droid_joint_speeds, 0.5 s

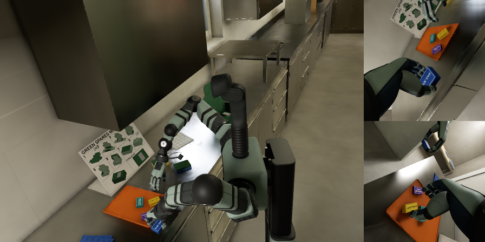R joints 128 48 58 122 35 -10 -81, 443 -97 1024, 10 0 -99, 35 94 3, 57, tips 12 5 105, 17 74 105, 3 74 105, -11 74 102. L joints 162 34 17 137 15 2 -45, 414 160 1030, 2 2 -100, -80 60 -1, 35, tips 12 -15 105, 17 -64 105, 3 -63 106, -10 -62 102. Torso joints 742. Base. Camera 123 990 1975, 13 -87 -48, -99 -7 -14

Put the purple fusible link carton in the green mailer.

[-0.25, -0.47, -0.02, -0.56, -0.27, -0.42, -0.65, 0.29, 0.000, 0.000, 0.000, 0.000, 0.000, 0.000, 0.000, 0.000, 0.000, 0.000, 0.000, 0.000, 0.22, 0.17, -0.20, 0.14, 0.05, -0.05, -0.09, 0.75, 0.000, 0.000, 0.000, 0.000, 0.000, 0.000, 0.000, 0.000, 0.000, 0.000, 0.000, 0.000, 0.000, 0.000, 0.000, 0.000]
